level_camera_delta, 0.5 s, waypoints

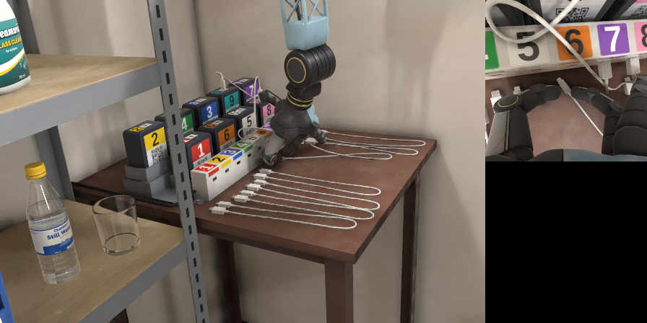R 54 477 1184, -24 89 38, 68 -12 72, 16, tips 0 -22 157, 30 123 158, 0 18 160, -30 125 157. Base. Camera 484, -3 37 93, 100 9 0

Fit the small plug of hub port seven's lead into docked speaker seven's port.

R501503501500500499492t500503501m500493498r500497502 B500500500
